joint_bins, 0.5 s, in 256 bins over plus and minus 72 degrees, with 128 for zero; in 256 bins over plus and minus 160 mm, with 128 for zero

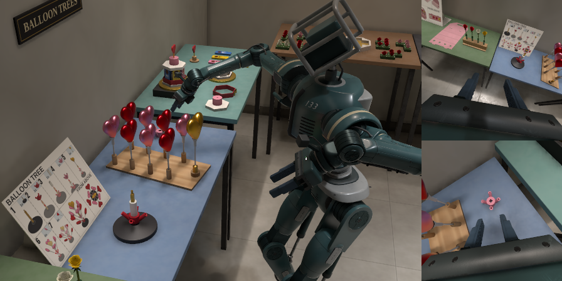R joints 89 92 -105 90 -119 54 62, 419 -653 184, 35 -40 -85, -77 -64 -1, 36. L joints 59 112 -36 113 -57 57 -16, 402 423 483, 72 -32 -62, -41 -91 0, 55. Torso joints 435. Base. Camera 854 1354 1217, -25 -82 -51, -96 28 1

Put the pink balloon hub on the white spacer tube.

112 104 118 95 138 108 137 83 128 128 128 128 128 128 128 129 128 128 128 128
